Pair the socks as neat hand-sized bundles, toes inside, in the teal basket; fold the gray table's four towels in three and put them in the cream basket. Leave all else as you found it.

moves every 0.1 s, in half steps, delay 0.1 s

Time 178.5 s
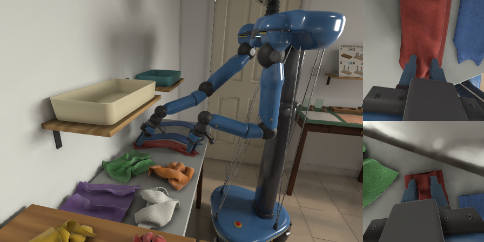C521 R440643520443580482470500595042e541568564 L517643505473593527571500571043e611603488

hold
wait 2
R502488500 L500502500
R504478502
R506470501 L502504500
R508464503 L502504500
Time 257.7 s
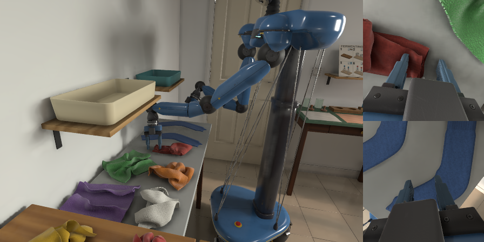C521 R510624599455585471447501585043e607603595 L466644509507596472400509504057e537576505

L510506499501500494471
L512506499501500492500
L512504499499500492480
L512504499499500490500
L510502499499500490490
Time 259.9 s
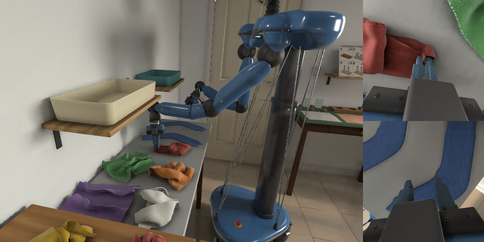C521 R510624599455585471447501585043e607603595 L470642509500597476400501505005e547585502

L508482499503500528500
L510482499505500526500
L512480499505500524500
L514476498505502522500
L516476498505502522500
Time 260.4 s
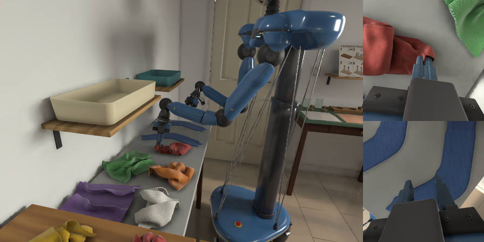C521 R510624599455585471447501585043e607603595 L473637509477595480403478505005e562594499

L518476500505500522500
L520478500504500520500
L522480497504500518500
L522486497504502518500
L522494499502502518500
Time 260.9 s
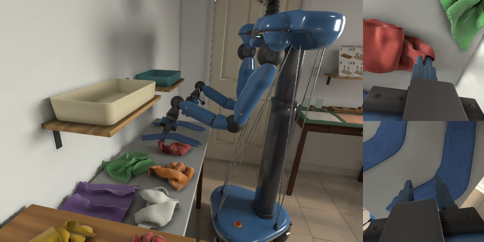C521 R510624599455585471447501585043e607603595 L479631509460590485408460504005e576600495

L526498499502500516500
L528498497504500514500
L528500497504502514500
L528502499503502512500
L528502499503502512500
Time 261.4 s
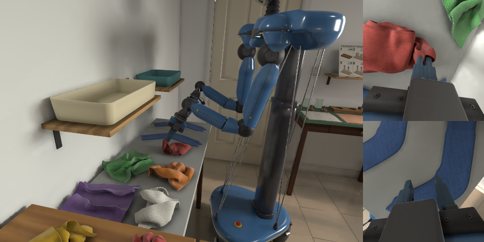C521 R510624599455585471447501585043e607603595 L486631508448585488414448504005e590603491

L526504499501502512500
L522506499501500510500
L520506498501500508500
L520508498501500508500
L520512498501500508500
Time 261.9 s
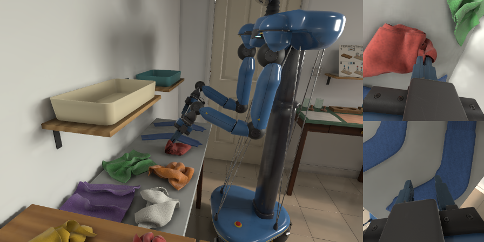C521 R510624599455585471447501585043e607603595 L492632508442580489419442504005e601603488

L520512498501500508500
L518512500501500506500
L514512500499500506500
L512512499
L508510499500500502500
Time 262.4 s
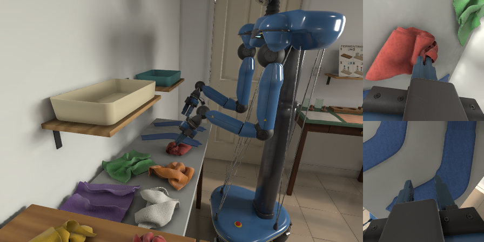C521 R510624599455585471447501585043e607603595 L497636508437577489423437504005e608603485

L506506499500500502500
hold
hold
L500500500
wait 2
L502500500500500502500
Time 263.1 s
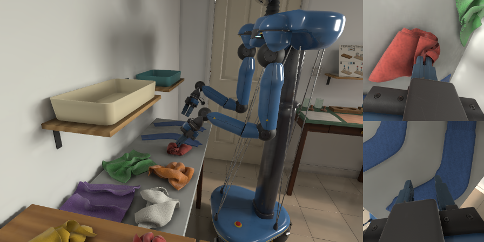C521 R510624599455585471447501585043e607603595 L498637507436576489423436504005e609603485

L504500500
L508500499500500502500
L510502499500500504500
L512504499500500504500
L514504498500500504500
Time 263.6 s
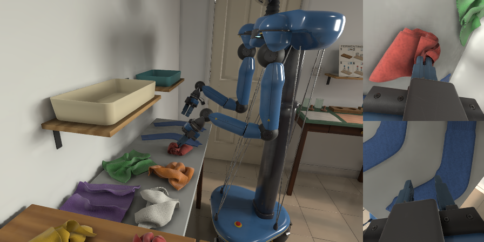C521 R510624599455585471447501585043e607603595 L500637507434574490425434503005e612603483

L516502498500500504500
L516502496500500504500
L512502497500500504500
L510502499500500504500
L508502499
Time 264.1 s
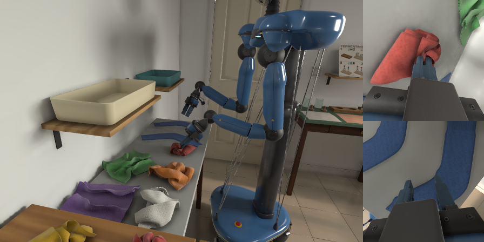C521 R510624599455585471447501585043e607603595 L504638507431572490427431503005e617602481

L506502499500500502500
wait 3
L500500500500500500510
L500500500500500500503
L500500500500500500505
L502500500
hold
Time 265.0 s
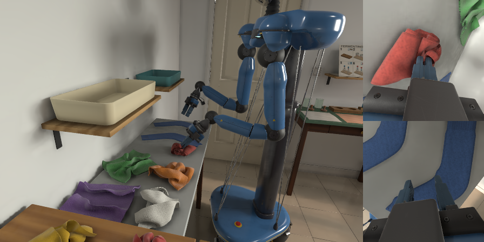C521 R510624599455585471447501585043e607603595 L504638506431572490428431503006e618601480

hold
L500500500500500500509
L502500500
hold
hold
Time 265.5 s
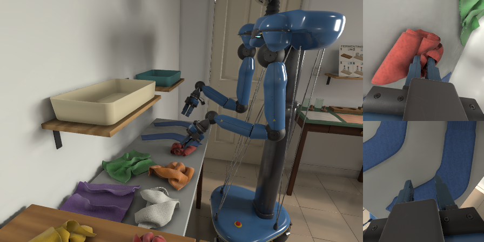C521 R510624599455585471447501585043e607603595 L505638506431572490428431503015e618601480

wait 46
L500500500500500500505
L502500500
L504500498
L506500497
L506500499
L508500499
